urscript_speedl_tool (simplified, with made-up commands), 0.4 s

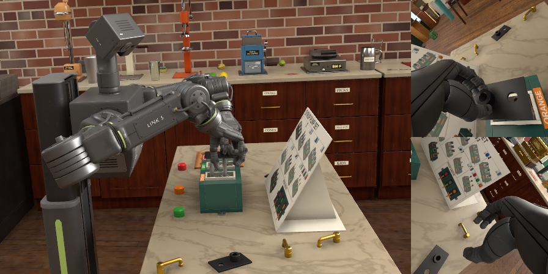R 33 396 1268, 0 100 1, 87 0 50, 41, tips 13 12 105, 20 66 106, 5 66 105, -8 34 55, -18 32 50. L 37 465 1636, -7 100 -1, -40 -2 91, 19, tips 12 -23 105, 21 -55 106, 5 -54 105, -8 -36 47, -19 -35 43. Base. Camera 1448, -1 25 97, 100 5 0

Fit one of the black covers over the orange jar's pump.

right: speedl(in_tool([0.000, 0.000, 0.000, 0.00, 0.00, 0.00]), a=5)
right: rq_move(123)
right: set_thumb([0.000, 0.000, 0.000])
right: set_index([0.000, 0.000, 0.000])
right: set_middle([0.000, 0.000, 0.000])
right: set_ring([0.000, 0.000, 0.000])
right: set_little([0.000, 0.000, 0.000])
left: speedl(in_tool([0.000, 0.002, 0.025, 0.00, 0.00, 0.00]), a=5)
left: rq_move(242)
left: set_thumb([0.000, 0.000, 0.000])
left: set_index([0.000, 0.000, 0.000])
left: set_middle([0.000, 0.000, 0.000])
left: set_ring([0.000, 0.000, 0.000])
left: set_little([0.000, 0.000, 0.000])
set_base([0.000, 0.000, 0.000])
